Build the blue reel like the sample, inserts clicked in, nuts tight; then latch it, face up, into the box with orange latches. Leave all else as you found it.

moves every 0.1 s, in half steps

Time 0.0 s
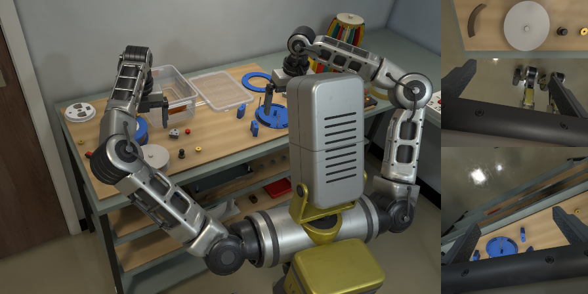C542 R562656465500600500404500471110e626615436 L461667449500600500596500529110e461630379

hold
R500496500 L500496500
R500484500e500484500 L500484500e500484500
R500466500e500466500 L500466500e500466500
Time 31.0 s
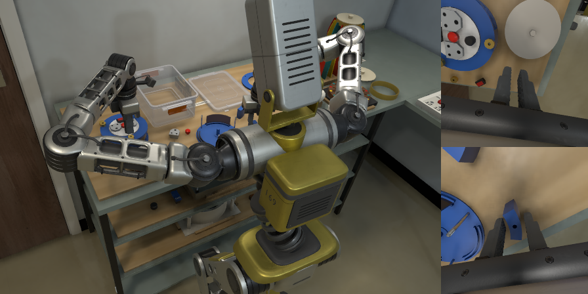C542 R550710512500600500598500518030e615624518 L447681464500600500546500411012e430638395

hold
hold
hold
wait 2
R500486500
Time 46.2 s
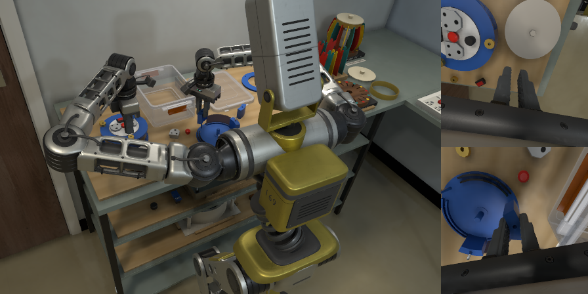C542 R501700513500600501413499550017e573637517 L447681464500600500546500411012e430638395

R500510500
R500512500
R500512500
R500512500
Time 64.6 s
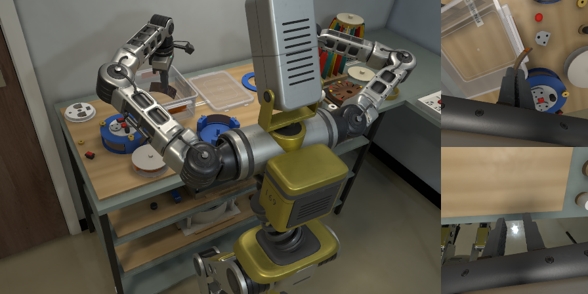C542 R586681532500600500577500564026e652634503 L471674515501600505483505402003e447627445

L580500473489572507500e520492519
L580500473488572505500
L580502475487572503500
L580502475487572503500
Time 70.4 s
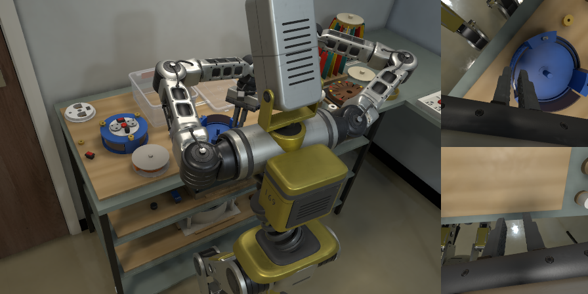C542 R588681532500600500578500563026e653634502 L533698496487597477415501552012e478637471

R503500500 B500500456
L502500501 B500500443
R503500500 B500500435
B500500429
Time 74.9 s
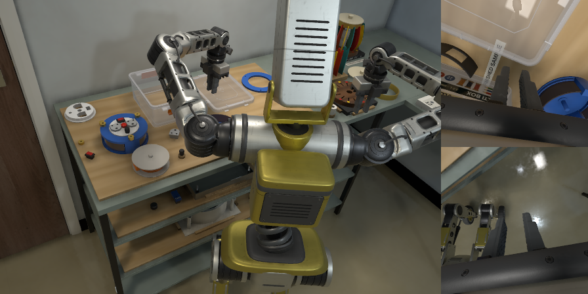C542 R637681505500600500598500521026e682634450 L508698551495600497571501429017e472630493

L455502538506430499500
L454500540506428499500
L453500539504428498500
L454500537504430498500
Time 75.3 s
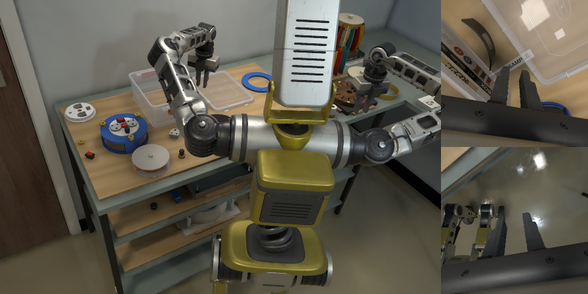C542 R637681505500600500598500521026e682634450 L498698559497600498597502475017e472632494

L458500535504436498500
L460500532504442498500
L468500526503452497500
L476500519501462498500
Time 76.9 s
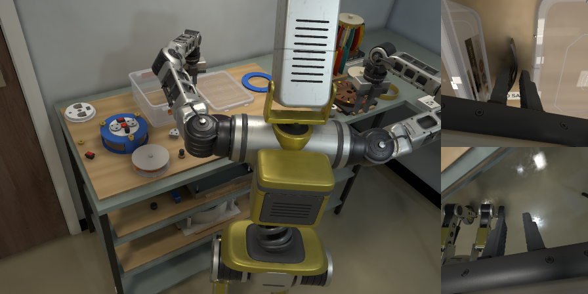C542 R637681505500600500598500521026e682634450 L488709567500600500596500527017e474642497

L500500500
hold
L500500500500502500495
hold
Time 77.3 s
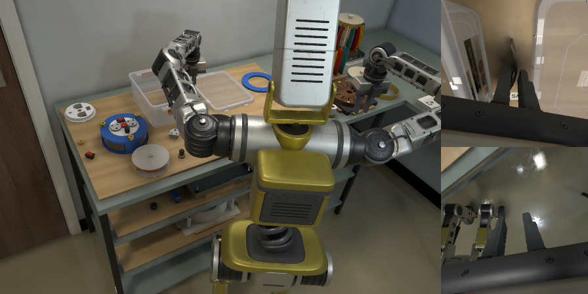C542 R637681505500600500598500521026e682634450 L488709567500600501596500526012e474642497

L500500500500500500497
hold
L500500500500500500497
hold
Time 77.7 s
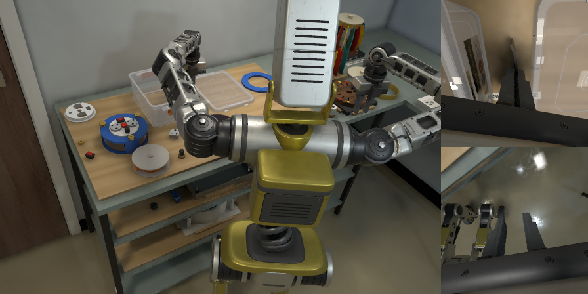C542 R637681505500600500598500521026e682634450 L488709567500600501596500527003e474642497

hold
hold
L500486500500500500497
L500466500
L499432502
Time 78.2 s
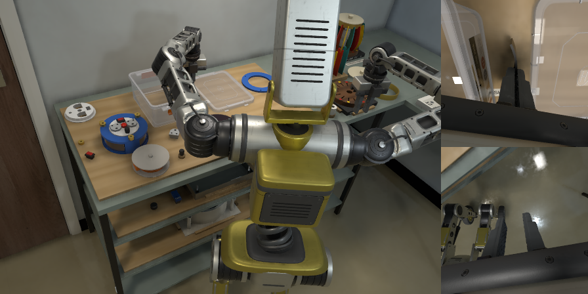C542 R637681505500600500598500521026e682634450 L488704567500600501596500527003e474641497

L500404500499500502504
L501384498499502502500e518452494
L502384491498510499500e518446491
L505406473498530499500
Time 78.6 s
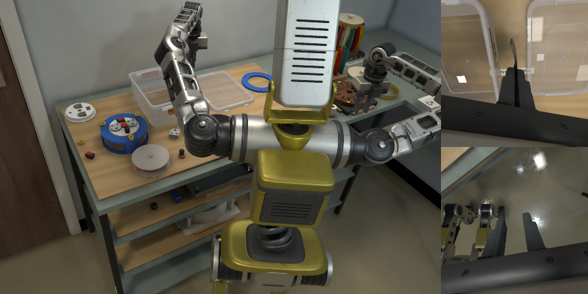C542 R637681505500600500598500521026e682634450 L488680566500600500598500521003e477631495

L508436452500554500500
L510468441500566500500
L510488438500570500500
L510498438500572500500
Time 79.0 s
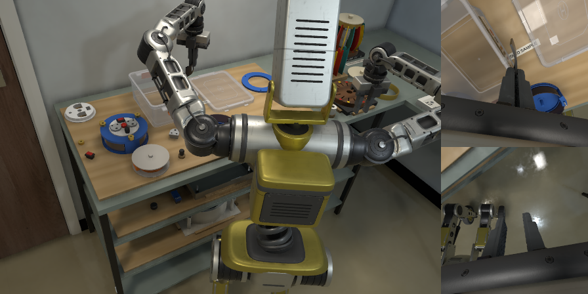C542 R637681505500600500598500521026e682634450 L490674554500600501596500472003e466624487

L511500439498572499500e454492465
L513502438497570500500e461494465
L513502438499570502500e463498467
L511500439500572500500e461506468
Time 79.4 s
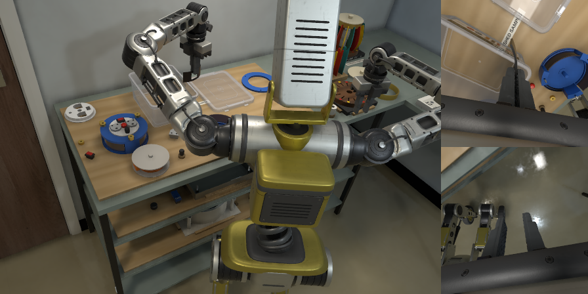C542 R637681505500600500598500521026e682634450 L493674540500600501569501427003e456623479

L511500439498572499500e466506469
L510502438498570499500e469506472
L513500438500570500500
L511500439500572500500
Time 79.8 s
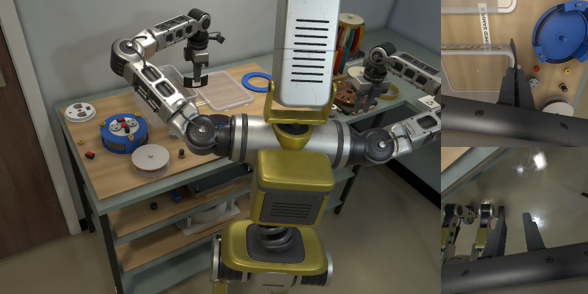C542 R637681505500600500598500521026e682634450 L495674527500600501523501403003e449625473

L510502438499572502500
L510502438499570502500
L511500439498570499500e481508476
L511500439498570499500e482504475
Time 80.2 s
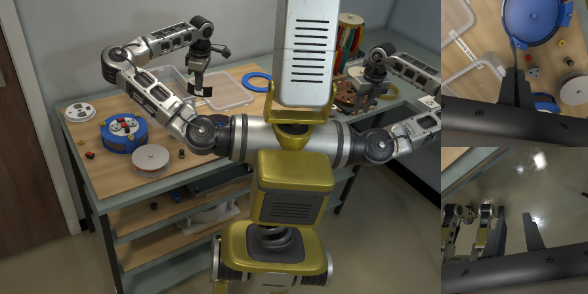C542 R637681505500600500598500521026e682634450 L497674514500600500470500405003e444627467

L513500438500572500500
L511500436500572500500
L511506439499570502500
L510526444497566500500
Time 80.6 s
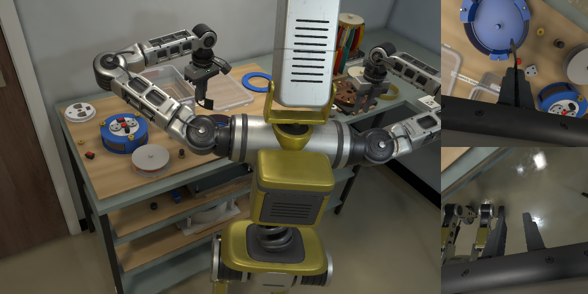C542 R637681505500600500598500521026e682634450 L500675501500600501426500433003e440630463

L510548451498556499500
L504576470500534500500e488524490
L500590490500512500500
L500574500
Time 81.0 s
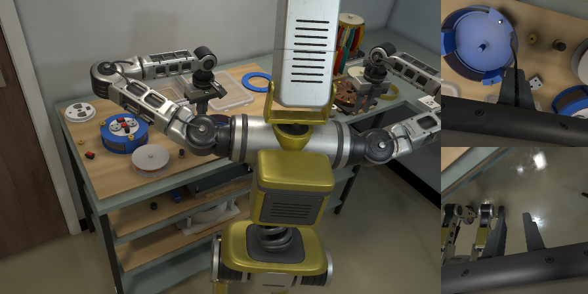C542 R637681505500600500598500521026e682634450 L501692495500600500414500450003e438635461

L502548501
L500522500
hold
L500500500
hold
L502500501
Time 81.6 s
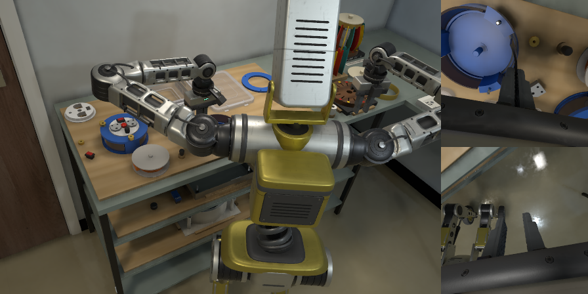C542 R637681505500600500598500521026e682634450 L501696495500600500414500449003e437638462

L502508501
L502520501
L500528500
L500532500
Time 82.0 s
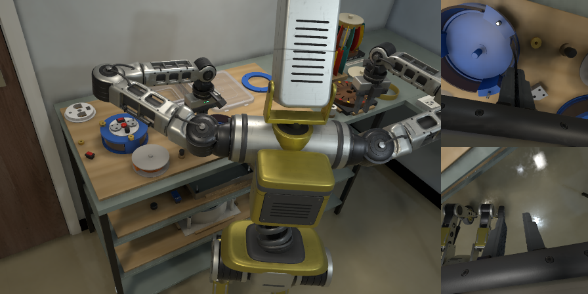C542 R637681505500600500598500521026e682634450 L501700495500600500414500449003e437639462

L500530500
L500526500
L500514500
hold
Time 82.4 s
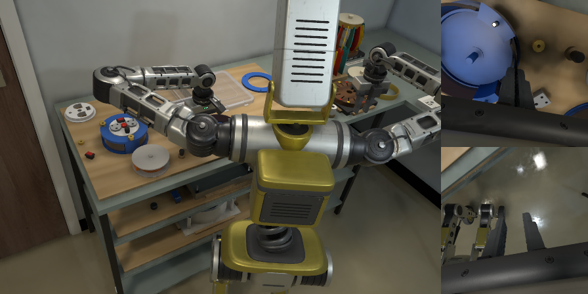C542 R637681505500600500598500521026e682634450 L501705496500600500414500449003e437641463

hold
L500500500
L500504500
L500508500
L500510500
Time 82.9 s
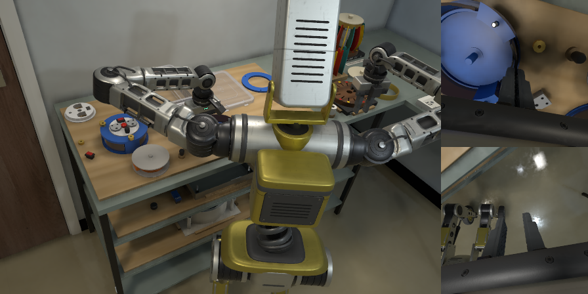C542 R637681505500600500598500521026e682634450 L501706496500600500414500449003e437641463

L500512500
L500512500
L500510500
hold
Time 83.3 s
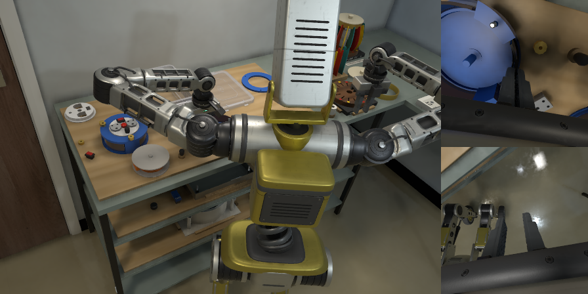C542 R637681505500600500598500521026e682634450 L501707496500600500414500449003e437642464

hold
L500500500
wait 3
L500500500500500500510
L500500500500500500509
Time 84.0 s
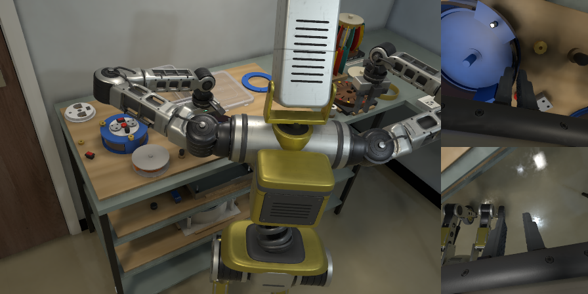C542 R637681505500600500598500521026e682634450 L501707496500600500414500449013e437642463

hold
hold
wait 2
L500484500
L500468500
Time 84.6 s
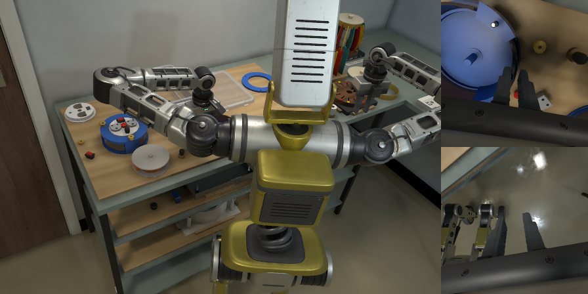C542 R637681505500600500598500521026e682634450 L501705496500600500414500449012e437641463

L500458500
L500460500
L500476500
L500492500
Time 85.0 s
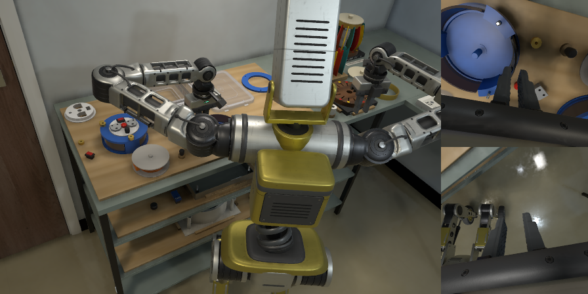C542 R637681505500600500598500521026e682634450 L501699496500600500414500449012e437639462

hold
hold
B500500505
B500500518
L498500499 B500500536
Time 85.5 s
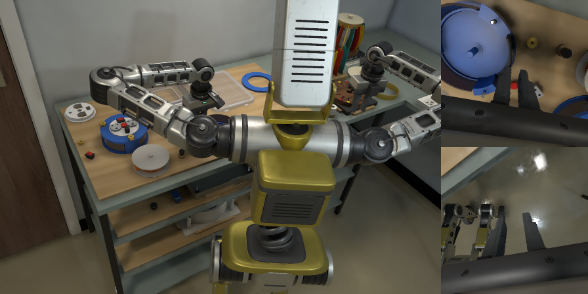C542 R634681508500600500597500525026e681634452 L499699494500600500416500446012e436639460

R497500500 B500500551
B500500560
R499500502 B500500562
B500500557
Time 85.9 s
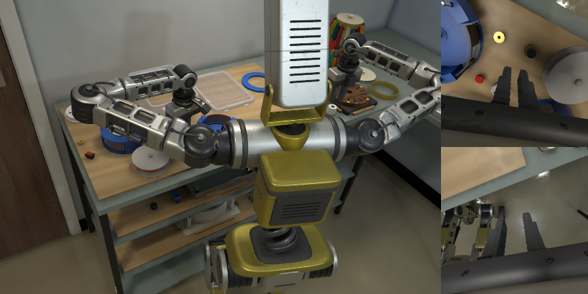C542 R616681520500600500591500541026e673634472 L485699482500600500426500432012e430639439

B500500545
L500500500 B500500527
hold
R504500498 L502500501
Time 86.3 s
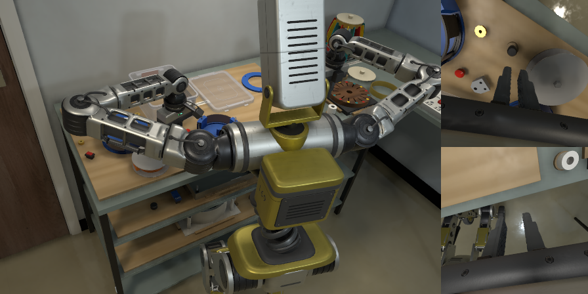C542 R609681524501600500588500547026e667634483 L481699477500600500431500428012e429639427

hold
R500500500
hold
hold
hold
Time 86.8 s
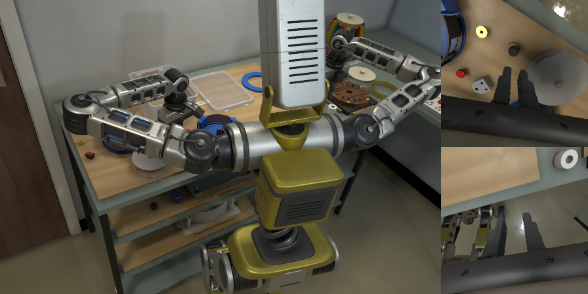C542 R610681524500600500588500547026e668634482 L481699477500600500431500428012e429639428

L488500493500488500515
L476502482500472500500
L457504470500452500500
L444504461500436500500
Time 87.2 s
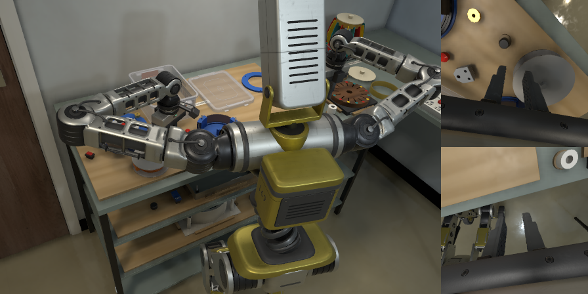C542 R610681524500600500588500547026e668634482 L475699472500600500452500412027e427642420

L436504458500426500500
L438504459500428500500
L453502466500444500500
L467502478499464502500
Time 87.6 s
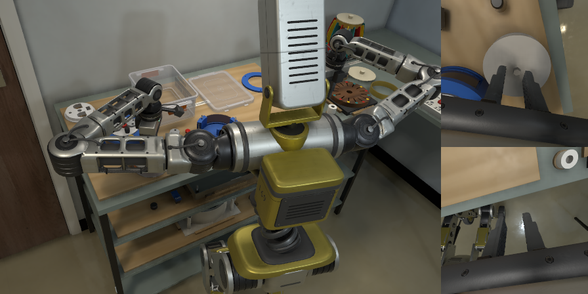C542 R610681524500600500588500547026e668634482 L463700464501600501497501400027e427650403

L483500489499482502500
hold
L500500500
hold
L500502500
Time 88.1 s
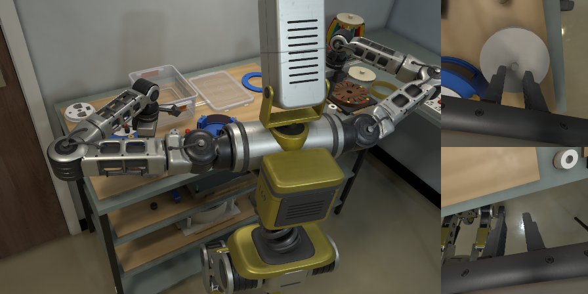C542 R610681524500600500588500547026e668634482 L462700464500600500502500400027e427651400

L500514500500502500500
L502526501
L502530501500502500500
L501528498500502500500
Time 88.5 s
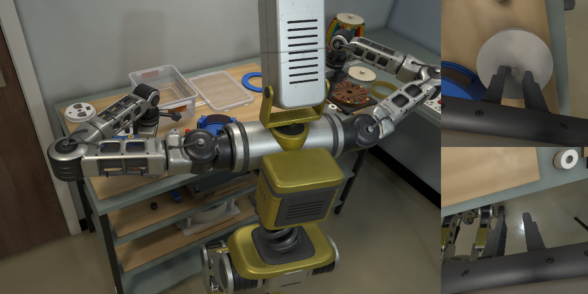C542 R610681524500600500588500547026e668634482 L462705464500600500500500400027e427652400

L501518498
L500506500
hold
hold
L500500500500500500473
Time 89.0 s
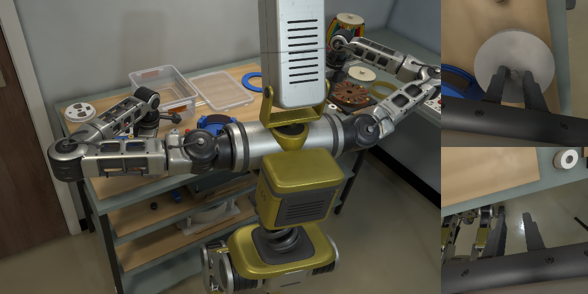C542 R610681524500600500588500547026e668634482 L462707464500600500500500400027e427652400

hold
hold
hold
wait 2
L500484500
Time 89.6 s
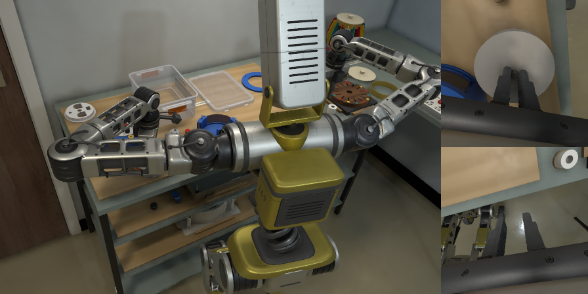C542 R610681524500600500588500547026e668634482 L462707464500600500500500400012e427652400

L502464501
L512436510
L532420524
L563432547e499438590
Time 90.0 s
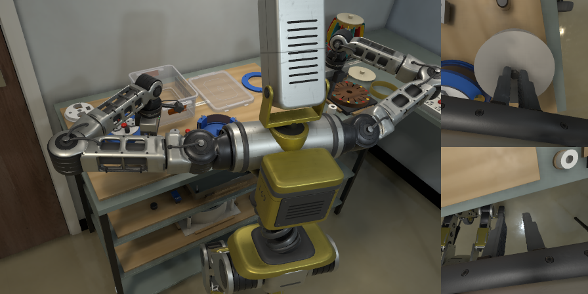C542 R609681524500600500588500547026e668634482 L465695466500600500500500400012e427649405

L589458565e510424623
L599476574e525424633
L605484577e540438634
L605484577e555446628
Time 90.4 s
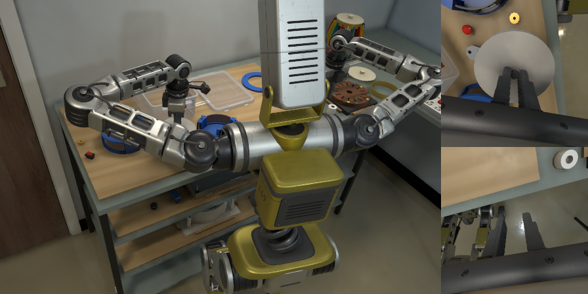C542 R610681524500600500588500547026e668634482 L485688481499600499500499400012e432633433

L607484578e567452620
L606484580e577462611
L602490577e582474602
L589512565e573492584
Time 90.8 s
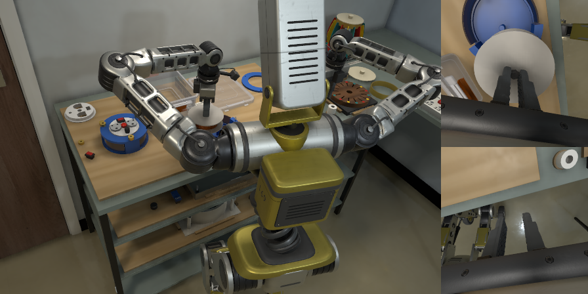C542 R610681524500600500588500547026e668634482 L507685497499600499500499400012e448625457

L569532552501498498500
L537542531
L513538513
L499522502
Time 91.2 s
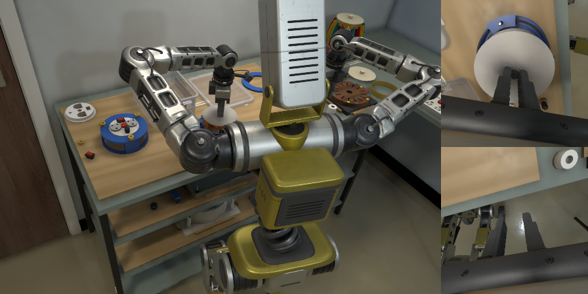C542 R610681524500600500588500547026e668634482 L517692504500600500501500400012e456627467

hold
L500500500
L500500500
hold
L498504499
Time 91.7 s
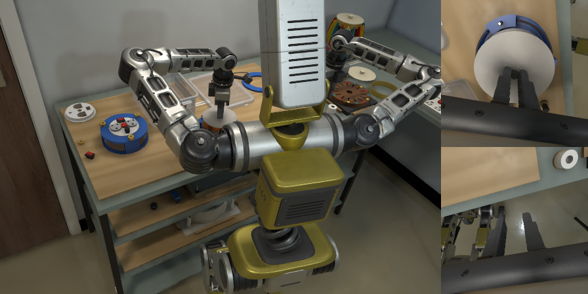C542 R610681524500600500588500547026e668634482 L517693504500600500501500400012e456628467

L500508500
L499512502
L499512502
L500510500
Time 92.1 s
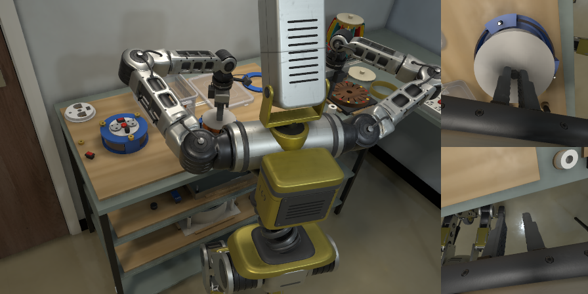C542 R610681524500600500588500547026e668634482 L516696505500600500501500400012e456629468

L501510498
L500510500
L500510500
L500510500
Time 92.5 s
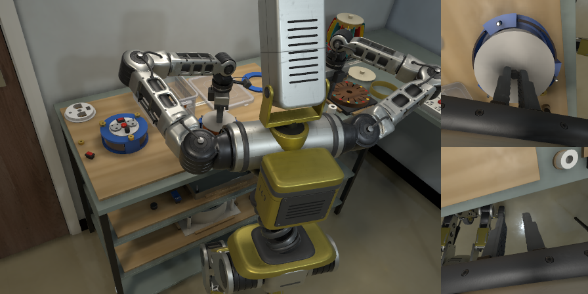C542 R610681524500600500588500547026e668634482 L516698505500600500501500400012e456630468

L500510500
L500510500
L500510500
L500510500
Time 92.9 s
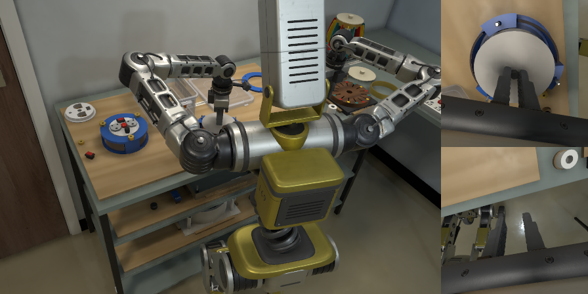C542 R610681524500600500588500547026e668634482 L516701505500600500501500400012e456632469

L500510500
L500510500e504496501
L500512500e506496502
L500510500e502502501
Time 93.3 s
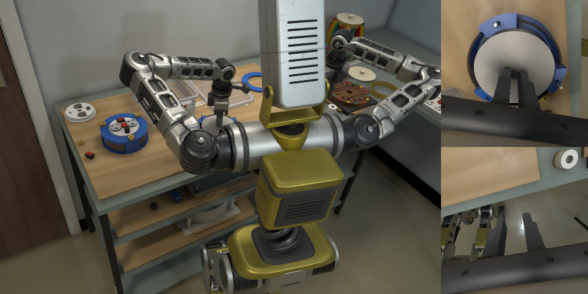C542 R610681524500600500588500547026e668634482 L516703505500600500501500400012e456632469

L500510500
L500508500
L500506500
hold
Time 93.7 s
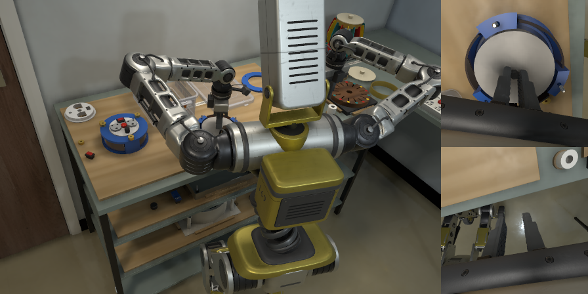C542 R610681524500600500588500547026e668634482 L516705505500600500501500400012e456633469

hold
L500500500
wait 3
L500500500500500500510
L500500500500500500509
hold
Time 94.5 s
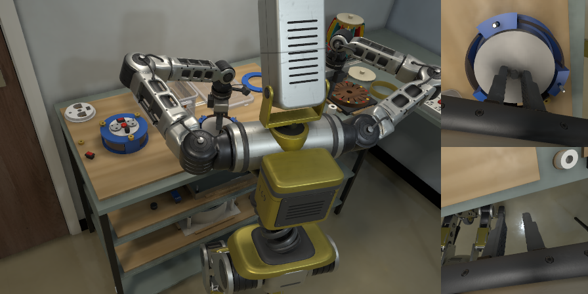C542 R610681524500600500588500547026e668634482 L516705505500600500501500400021e456633469

hold
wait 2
L500488500
L500476500
L500468500
